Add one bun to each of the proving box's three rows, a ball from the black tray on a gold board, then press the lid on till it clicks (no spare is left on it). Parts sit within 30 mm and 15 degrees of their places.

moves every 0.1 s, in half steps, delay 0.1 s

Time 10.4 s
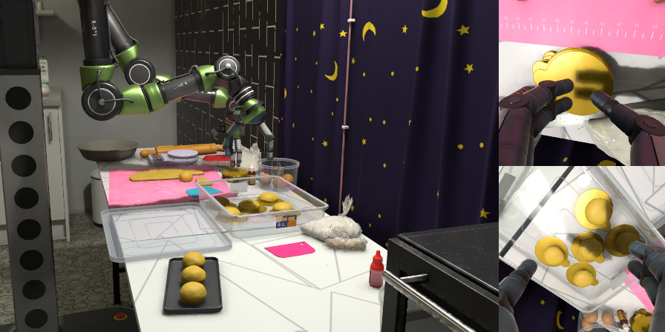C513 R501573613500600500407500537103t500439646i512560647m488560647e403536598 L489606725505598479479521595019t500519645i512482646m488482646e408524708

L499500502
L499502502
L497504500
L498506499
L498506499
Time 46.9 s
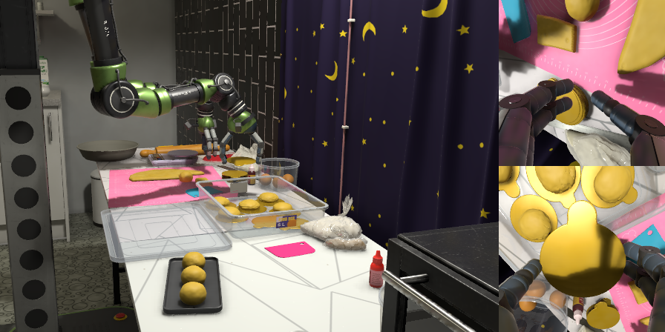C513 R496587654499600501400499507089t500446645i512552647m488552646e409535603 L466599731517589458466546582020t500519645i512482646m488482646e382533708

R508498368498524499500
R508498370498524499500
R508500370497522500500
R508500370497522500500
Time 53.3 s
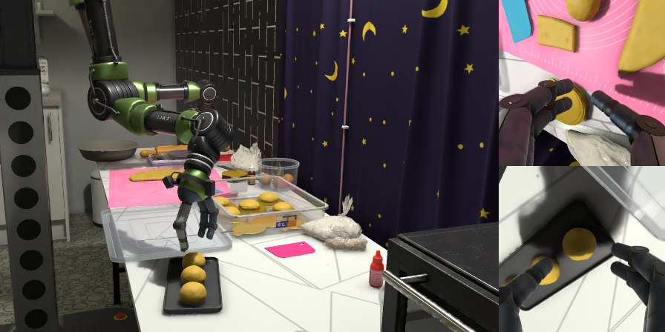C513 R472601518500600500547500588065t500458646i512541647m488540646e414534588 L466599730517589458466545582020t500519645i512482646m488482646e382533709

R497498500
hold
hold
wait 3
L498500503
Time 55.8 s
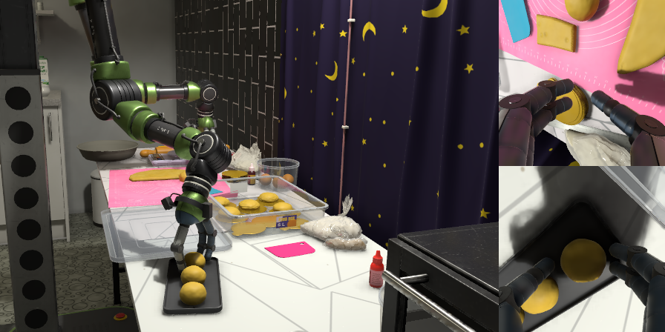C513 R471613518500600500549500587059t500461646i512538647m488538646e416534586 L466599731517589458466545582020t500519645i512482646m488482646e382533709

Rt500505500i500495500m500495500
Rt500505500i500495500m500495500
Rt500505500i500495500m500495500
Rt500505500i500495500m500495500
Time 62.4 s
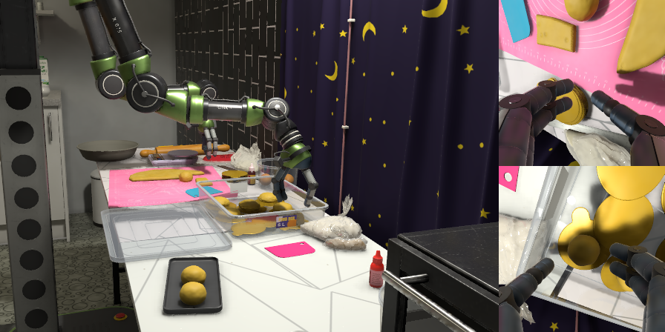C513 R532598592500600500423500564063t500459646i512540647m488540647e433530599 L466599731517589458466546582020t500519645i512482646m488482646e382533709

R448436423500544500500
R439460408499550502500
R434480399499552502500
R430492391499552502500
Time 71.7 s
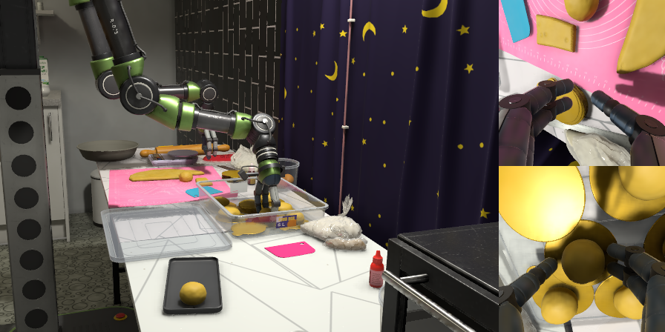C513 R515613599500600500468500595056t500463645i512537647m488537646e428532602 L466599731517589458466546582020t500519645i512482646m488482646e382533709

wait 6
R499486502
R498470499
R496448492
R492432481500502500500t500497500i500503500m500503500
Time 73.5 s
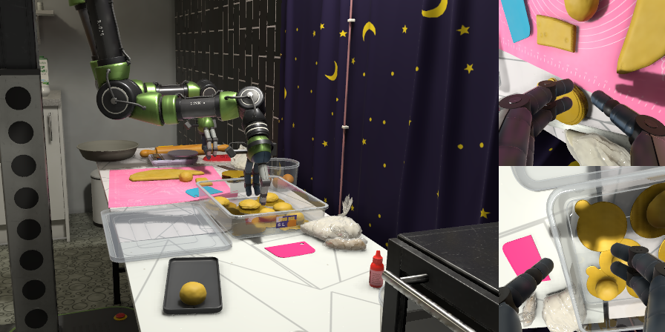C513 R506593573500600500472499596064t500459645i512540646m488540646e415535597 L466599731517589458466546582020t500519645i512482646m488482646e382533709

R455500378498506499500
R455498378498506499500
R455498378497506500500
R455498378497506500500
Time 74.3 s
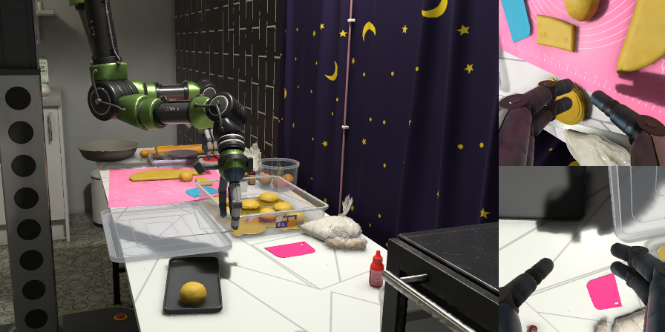C513 R490593528500600501480499598064t500459645i512540646m488540646e414535590 L466599731517589458466546582020t500519645i512482646m488482646e382533709

R454506379497506500500
R456512380497506500500
R456522383497508500500
R458528387
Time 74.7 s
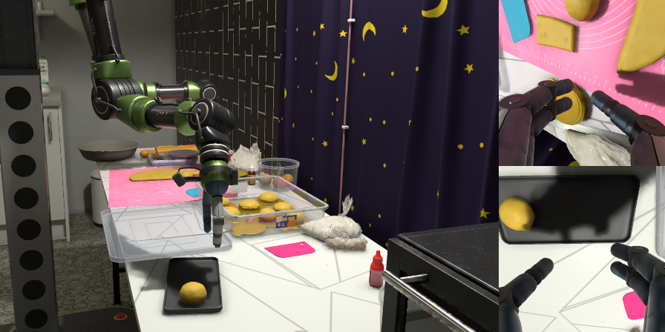C513 R483594505500600501484499599064t500459645i512540646m488540646e418533582 L466599731517589458466546582020t500519645i512482646m488482646e382533709

R463530401498506499500
R469526416
R478520443498504499500
R484510465
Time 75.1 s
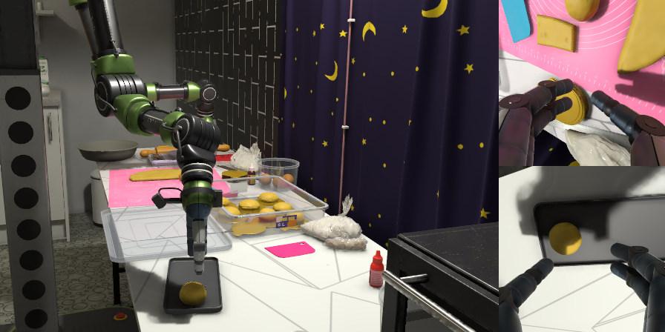C513 R476600486500600501488499599064t500459645i512540646m488540646e422529571 L466599731517589458466546582020t500519645i512482646m488482646e382533709

R492504484
hold
hold
hold
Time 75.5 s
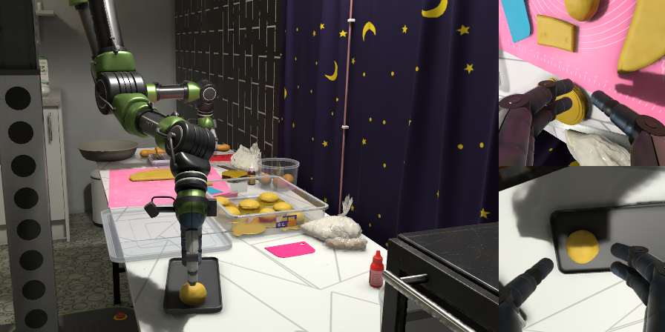C513 R474602481500600500488500599064t500459645i512540646m488540646e423528568 L466599731517589458466546582020t500519645i512482646m488482646e382533709

R497506500
R497516500
R498528499
R500536500
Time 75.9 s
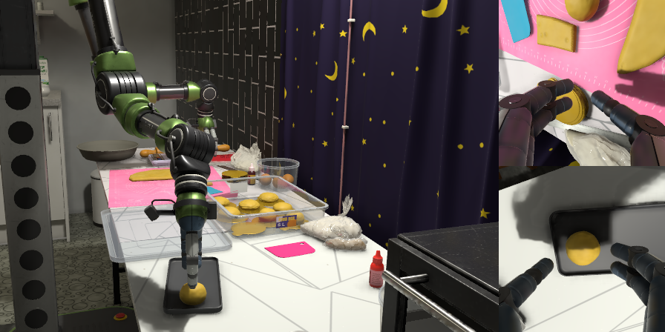C513 R474604481500600500488500599064t500459645i512540646m488540646e423528567 L466599731517589458466545582020t500519645i512482646m488482646e382533709

R499540502
R499538502
R499528502
R497518500
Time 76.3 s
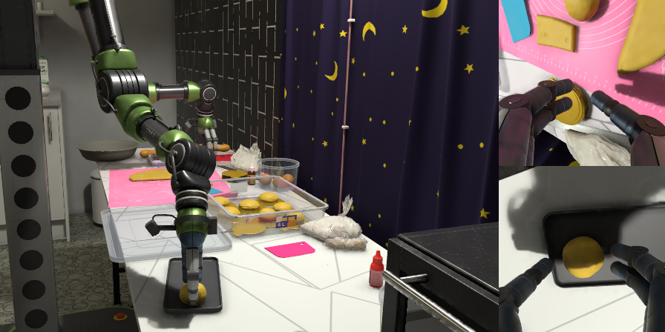C513 R475611481500600500488500599064t500459645i512540646m488540646e425527565 L466599731517589458466545582020t500519645i512482646m488482646e382533709

R497510500
hold
hold
Rt500504500i500496500m500496500
Rt500505500i500495500m500495500
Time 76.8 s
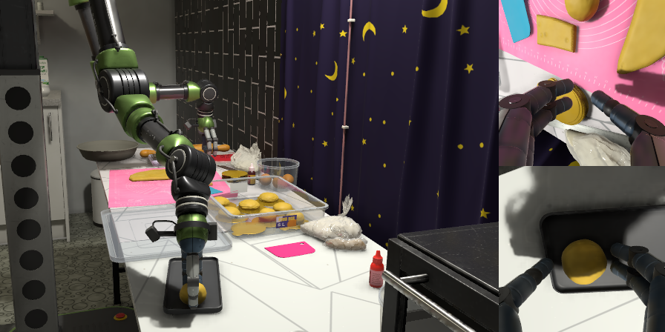C513 R474613481500600500488500599064t500459645i512540646m488540646e426526564 L466599731517589458466545582020t500519645i512482646m488482646e382533709

Rt500505500i500495500m500495500
Rt500499500i500495500m500495500
Rt500498500i500495500m500495500
Ri500495500m500495500
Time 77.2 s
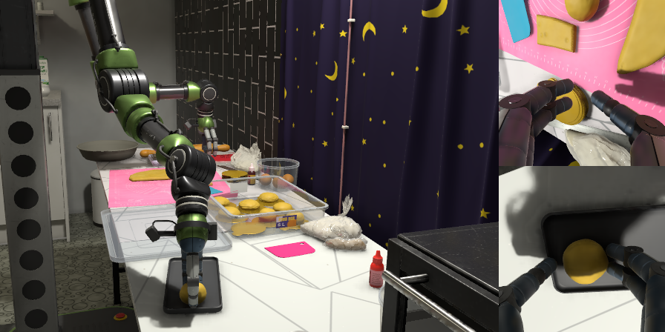C513 R474613481500600500488500599055t500462645i512534647m488534646e426526564 L466599731517589458466545582020t500519645i512482646m488482646e382533709

Ri500495500m500495500
Ri500495500m500495500
Ri500495500m500495500
Ri500495500m500495500
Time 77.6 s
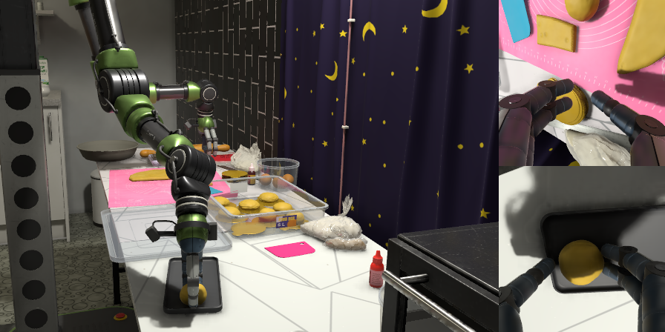C513 R474613481500600500488500599051t500461645i512529647m488529647e426526564 L466599731517589458466545582020t500519645i512482646m488482646e382533709

Ri500495500m500495500
Ri500495500m500495500
Ri500495500m500495500
Ri500495500m500495500
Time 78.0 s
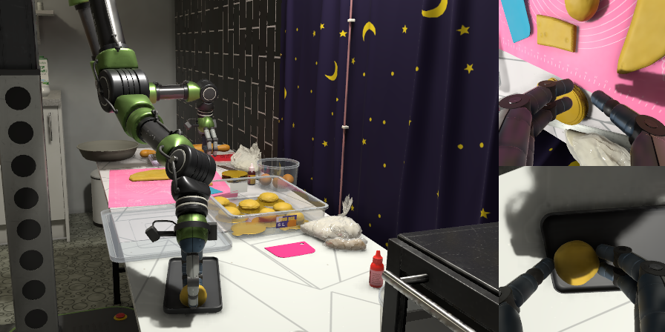C513 R474613481500600500488500599046t500460645i512523647m488523647e426526564 L466599731517589458466545582020t500519645i512482646m488482646e382533709

Ri500498500m500499500
Rt500504500m500499499
Rt500508500i500497499m500497499
hold
Ri500495498m500496499
Rm500495499
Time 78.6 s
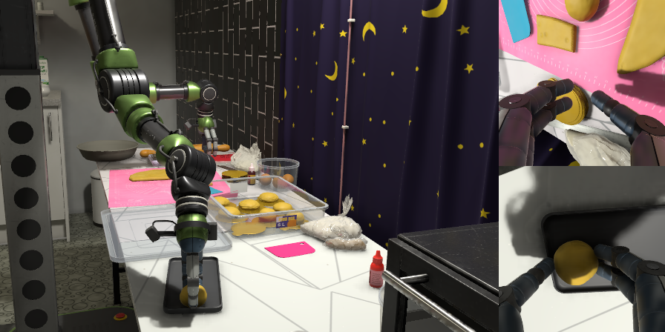C513 R474613481500600500488500599042t500462646i512522647m488522646e426526564 L466599731517589458466545582020t500519645i512482646m488482646e382533709

hold
Ri500496499
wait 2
R498484503
R499470504
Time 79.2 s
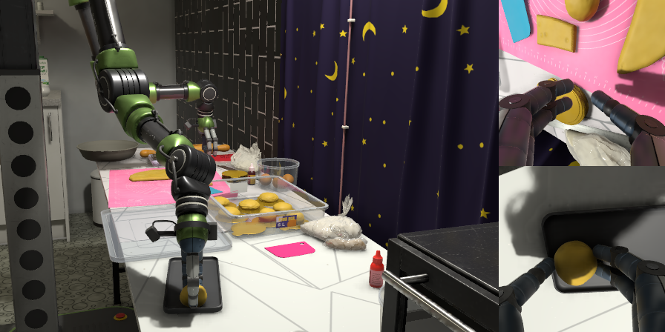C513 R474613481500600500488500599041t500462646i512520646m488521646e426526564 L466599731517589458466545582020t500519645i512482646m488482646e382533709

R502452514500496500500
R505440529500492500500
R511432554500488500500t500506499m500496499
R516432575500482500500
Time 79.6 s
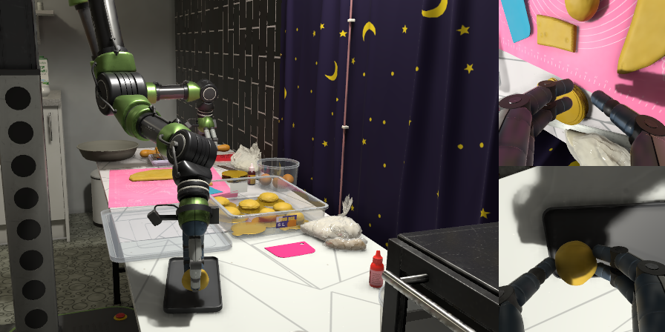C513 R475604484500600500485500599040t500463646i512520646m488520646e423528568 L466599731517589458466545582020t500519645i512482646m488482646e382533709

R521442597500476500500
R526456611500472500500
R529470620502472501500
R531478624503472500500
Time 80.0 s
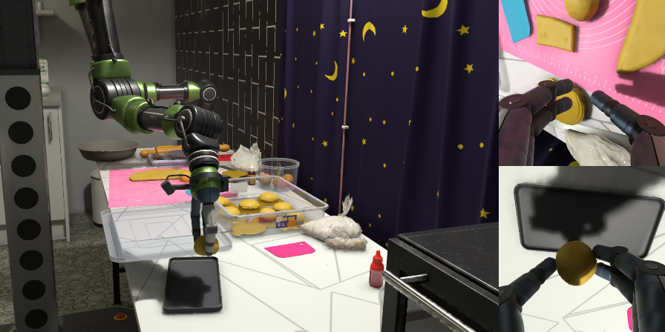C513 R480595502500600499471501596039t500464645i512520646m488520646e417533581 L466599731517589458466545582020t500519645i512482646m488482646e382533709

R531488624503470500500
R530494626501470498500
R530498626500470500500
R531498627501472498500i500496499m500495499
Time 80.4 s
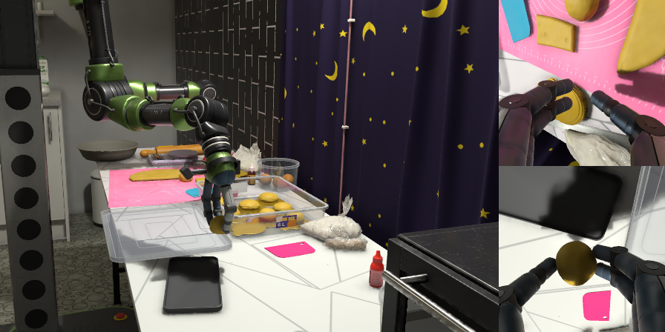C513 R486593525500600499453500589039t500464645i512520646m488520646e410535592 L466599731517589458466545582020t500519645i512482646m488482646e382533709

R531500627501472498500
R531500627503472500500
R530500626503470500500
R531500627503470500500
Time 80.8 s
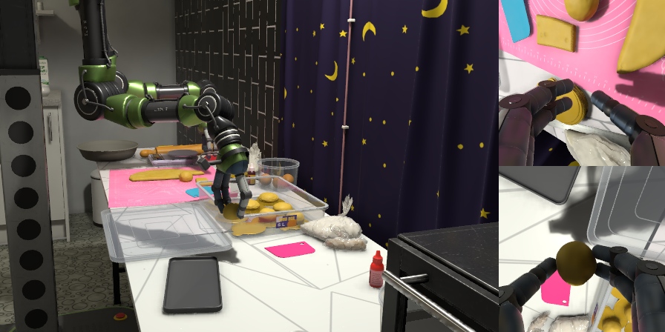C513 R492593548500600499438500579038t500464645i512519646m488520646e403536597 L466599731517589458466545582020t500519645i512482646m488482646e382533709

R530502626501470498500
R530506622501472498500
R527518609503474500500
R524534594503478500500
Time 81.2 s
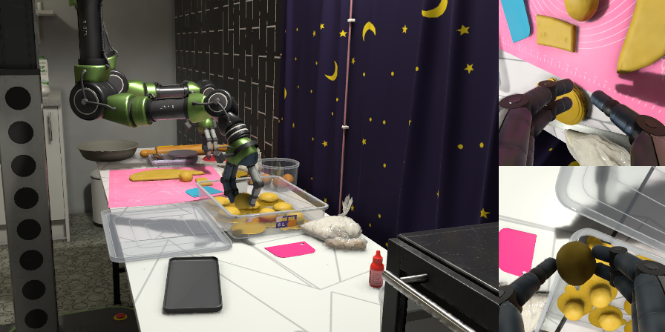C513 R497593568500600499426501567038t500464645i512519646m488520646e399536598 L466599731517589458466545582020t500519645i512482646m488482646e382533709

R518554569503484500500
R510568546501490498500
R504568521
R501560508
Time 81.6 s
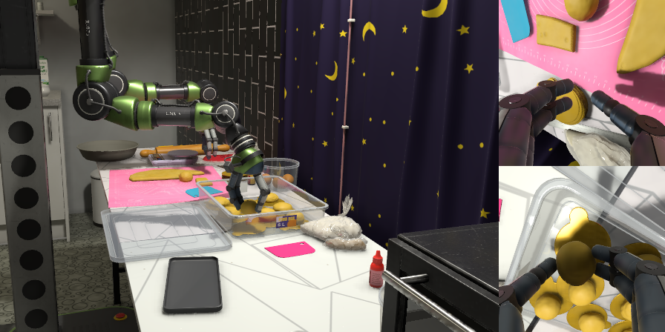C513 R500604583500600500419500558038t500464645i512519646m488520646e400536598 L466599731517589458466546582020t500519645i512482646m488482646e382533709

R499546502
R497532500
R498518499500500500500
R498510499i500498500
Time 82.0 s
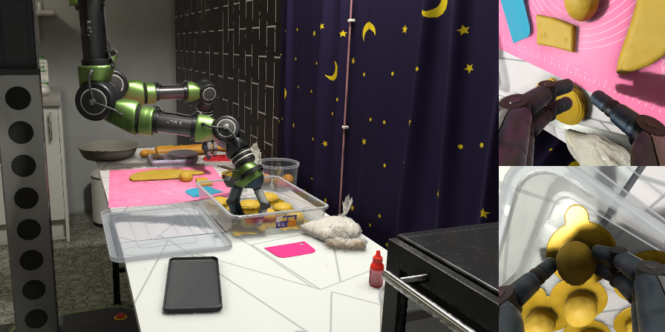C513 R500612584500600500419500558038t500464645i512519646m488520646e402536598 L466599731517589458466546582020t500519645i512482646m488482646e382533709

Rt500501500i500499500m500499500
Rt500499500i500501500m500501500
Rt500498500i500502500m500502500
Rt500496500i500504500m500504500
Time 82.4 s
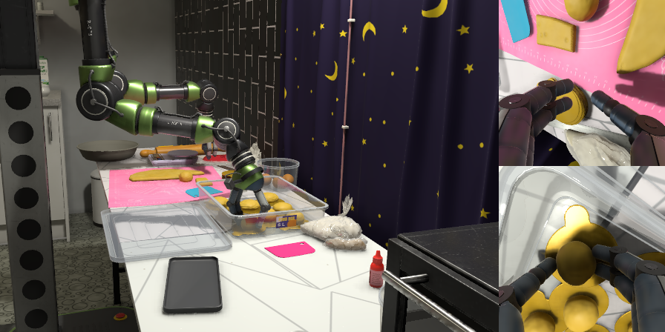C513 R501613583500600500419500558040t500463645i512520646m488521647e403536598 L466599731517589458466546582020t500519645i512482646m488482646e382533709

Rt500495500i500505500m500505500
Rt500492500i500516500m500516500
Rt500495500i500515500
Rt500499500
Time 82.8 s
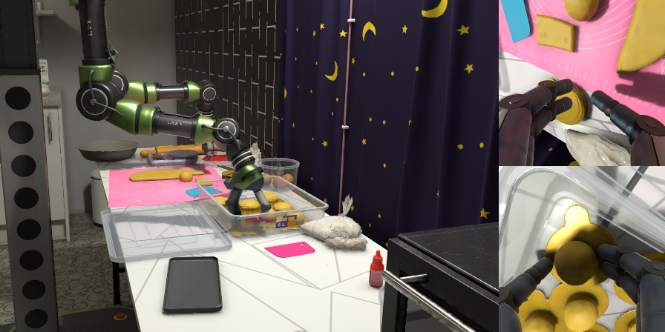C513 R501613583500600500419500558056t500457645i512530647m488530647e403536598 L466599731517589458466546582020t500519645i512482646m488482646e382533709

Rt500504500
Rt500505500
hold
hold
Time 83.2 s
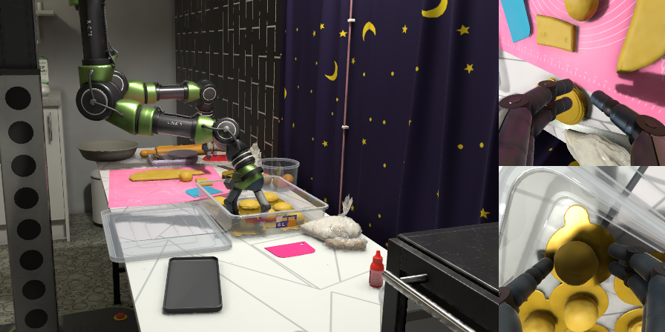C513 R501613583500600500419500558060t500460645i512537646m488537647e403536598 L466599731517589458466546582020t500519645i512482646m488482646e382533709

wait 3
R499486502
R499470502
R497446500
R496426499500502500500
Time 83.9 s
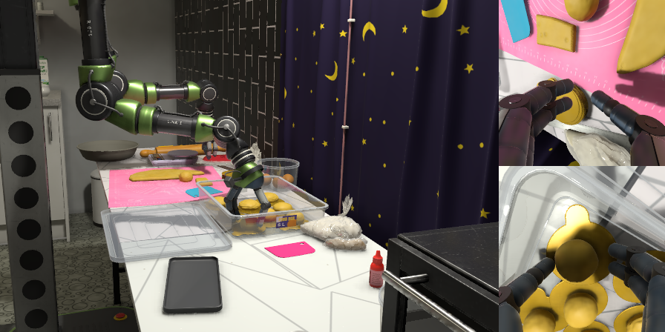C513 R501611584500600500419500558060t500460645i512537646m488538647e402536598 L466599731517589458466546582020t500519645i512482646m488482646e382533709

R491418496504510501500
R485422493507520500500t500504500i500496500m500496500
R477444490513534500500t500512500i500488500m500488500
R471466485514546501500t500512500m500488500 L498498499
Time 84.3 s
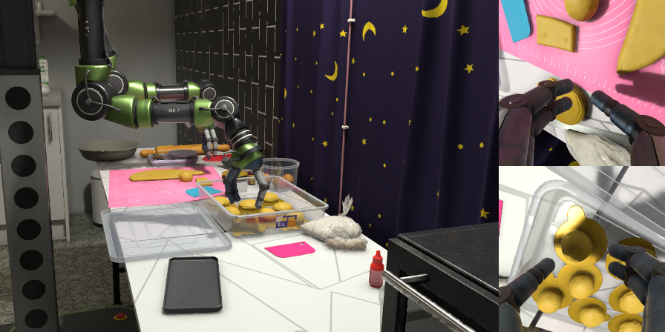C513 R499597583500600502422499563058t500461645i512537646m488537647e399536598 L466599731517589458466546582020t500519645i512482646m488482646e382533709

R465484483517556501500t500504500i500498500m500497500 L501488498501500498500
R462492481519560502500t500504499i500497499m500497499 L505476496501500496500
R459496481520562500500t500503500i500497500m500496500 L512462494500502493500
R458498483522562501500t500503500i500498500m500497500 L515456494500502493500
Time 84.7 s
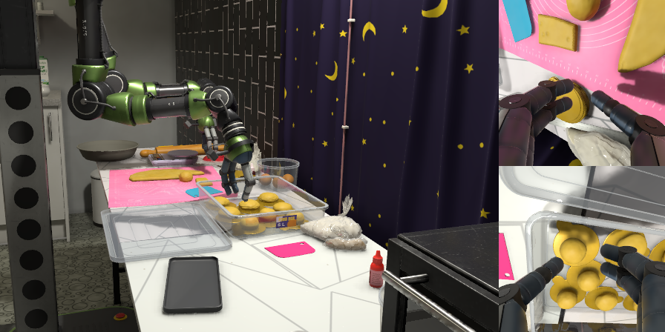C513 R494593581503599512446491584040t500471645i512529646m488528647e397535598 L467597731518589458466546582020t500519645i512482646m488482646e382533708

R458500483522562501500t500505499i500496500m500496499 L515460494500502493500
R461498482520560500500t500502500i500498500m500499500 L514468495502502494500
R461498482520560500500t500502500m500498500 L508482496501502496500
R458498483519562502500t500499501m500500501
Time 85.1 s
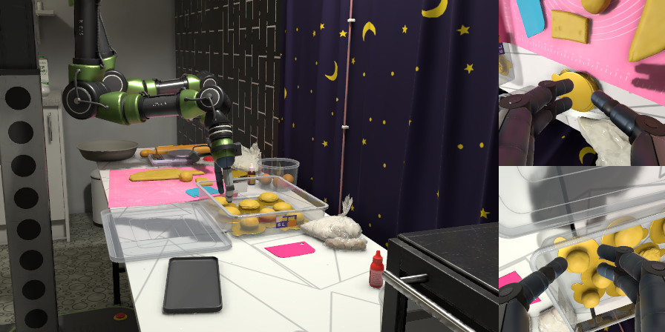C513 R487592578510597524482478596031t500476645i512525646m488524646e394535600 L470590730522588459469546583020t500519645i512482646m488482646e382533708

R458498483519562502500
R457498484522562501500
R458498483522562501500
R459498484520562500500
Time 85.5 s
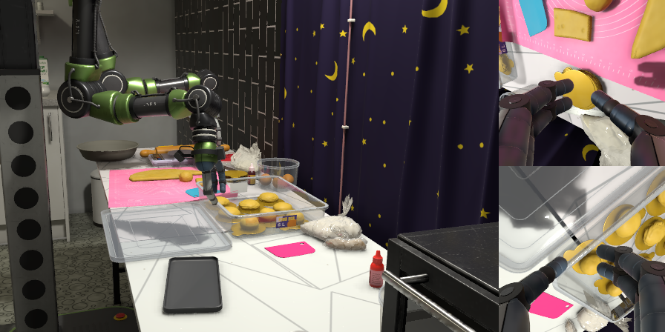C513 R480592575519594529516468593032t500475646i512524646m488524647e390535602 L470589729522588459470547583020t500519645i512482646m488482646e382533708

R459500484520560500500
R458500486520558500500 L500498500
R463500486519554502500
R469500488516546502500
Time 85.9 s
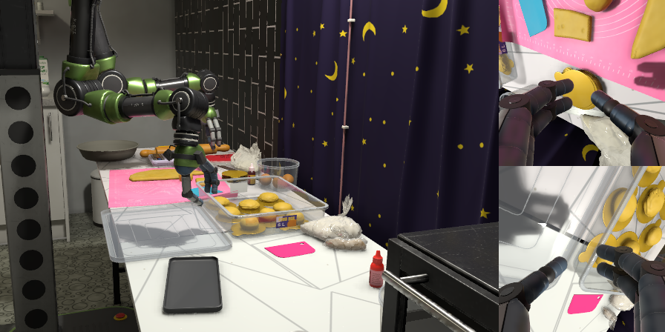C513 R472592572533589532553455572032t500475646i512524646m488524647e386534606 L470589729522588459470547583020t500519645i512482646m488482646e382533708

R477500490512532501500
R485498493507522500500
hold
hold
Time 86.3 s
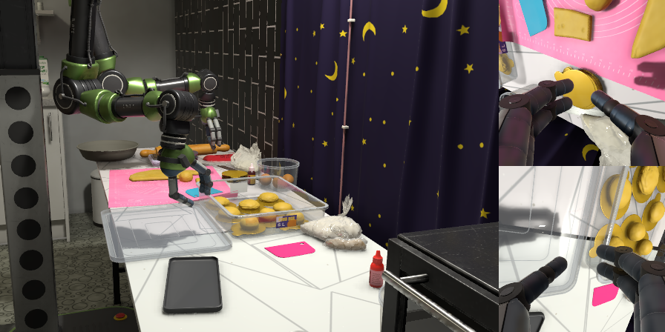C513 R468592570539587531568450553032t500475646i512524646m488524647e385533608 L470589729522588459470547583020t500519645i512482646m488482646e382533708

R497500500
hold
hold
B497503496
B490510486
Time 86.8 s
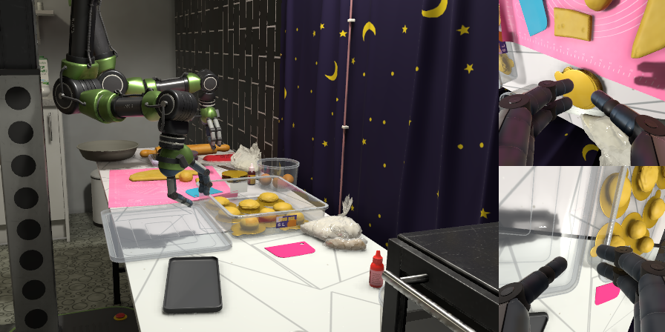C513 R468592570540587530569450552032t500475646i512524646m488524647e385533609 L470589729522588459470547583020t500519645i512482646m488482646e382533708

B480521473
B471531460
B464538451
B462541447
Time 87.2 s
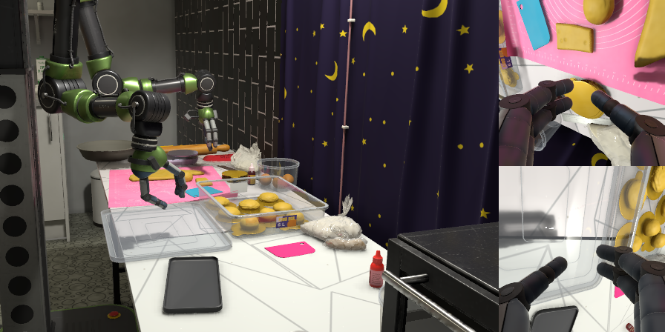C513 R448592566542587526574450545032t500475646i512524646m488524647e372533613 L466589725518588457478546586020t500519645i512482646m488482646e376533711

B463541448
B467536453
B473528463
B483518476
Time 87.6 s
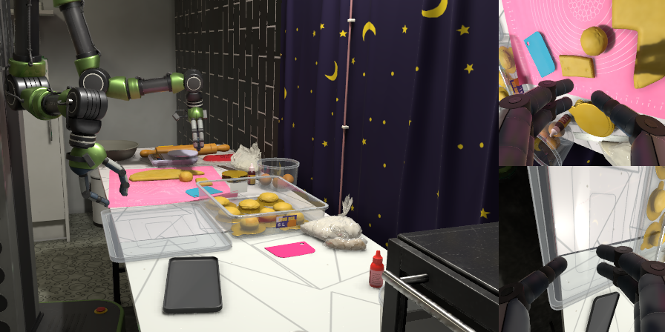C513 R414592566546586519580450534032t500475646i512524646m488524647e346533622 L456589720512588454492547588020t500519645i512482646m488482646e367533720

B493508489
hold
hold
hold
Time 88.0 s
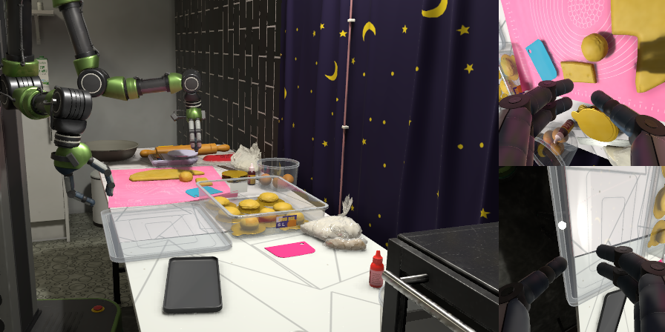C513 R408592567547587518581450531032t500475646i512524646m488524647e339533626 L454589719510588454494547588020t500519645i512482646m488482646e364533723

hold
hold
hold
hold
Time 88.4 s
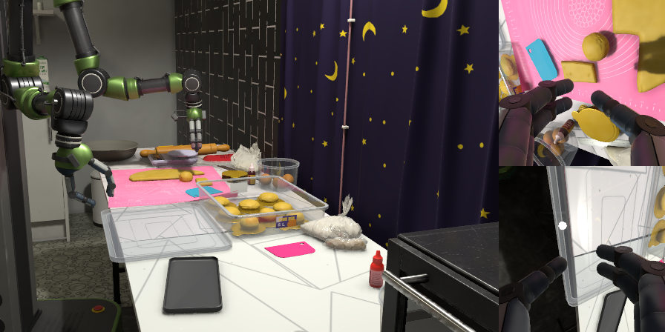C513 R408592566547587518581450531032t500475646i512524646m488524647e340533626 L455589719510588454494547588020t500519645i512482646m488482646e364533722

hold
hold
hold
hold
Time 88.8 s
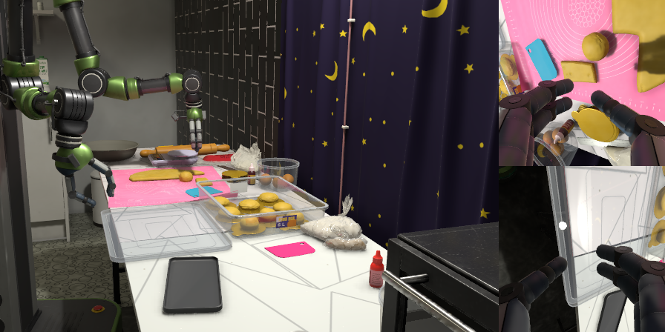C513 R409592566546587518581450531032t500475646i512524646m488524647e339533626 L455589719510588454494547588020t500519645i512482646m488482646e364533722

R496522505502502494500
R497552508504502488500
R496588512507504480500
R495606514508506473500
